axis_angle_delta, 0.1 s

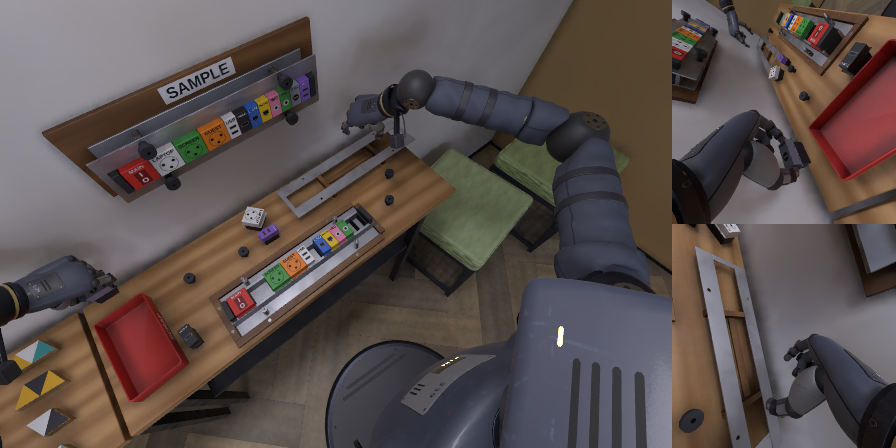R 660 -243 104, 24 -23 -94, 70 72 0, 44, tips 15 7 124, 15 87 125, 6 43 74, -10 40 66, -21 39 59. L 604 445 105, 34 4 -94, -10 99 1, 25, tips 15 -17 124, 15 -72 125, 7 -44 66, -10 -40 59, -21 -40 54. Base. Camera 181 132 711, 41 -25 -88, -54 -84 -2

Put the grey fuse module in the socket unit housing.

right position: 0.1 -0.1 0.0; rotation: -0.67 -0.04 0.74 0.4; gripper: 4.4; thumb: -0.1 -0.1 0.0; index: 0.0 0.1 0.0; middle: -0.1 0.0 0.0; ring: 0.0 0.0 0.0; little: 0.0 0.0 -0.1
left position: -1.4 -5.7 0.2; rotation: 0.00 0.00 1.00 9.5; gripper: 1.0; thumb: 0.1 -2.1 -0.4; index: 0.3 2.0 -0.5; middle: 0.0 0.0 -0.2; ring: 0.0 -0.1 -0.2; little: 0.0 -0.1 -0.2
base: 0.0 0.0 0.0
